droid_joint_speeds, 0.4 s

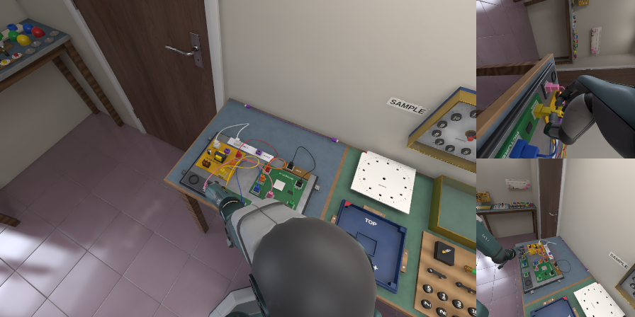R joints -100 40 124 -40 -50, -21 552 38, 38 53 -76, -74 67 10, 7, tips 17 32 106, 18 64 108, 6 43 73. Torso joints 639. Base. Head 77 58. Camera -45 240 742, 11 51 -85, 98 -22 0

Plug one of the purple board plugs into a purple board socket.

[-0.03, -0.24, -0.01, 0.33, 0.15, 0.60, -0.007, -0.047, 0.028, -0.005, 0.050, 0.035, 0.000, 0.003, 0.004, 0.001, 0.000, 0.000, 0.000, 0.00, 0.00]
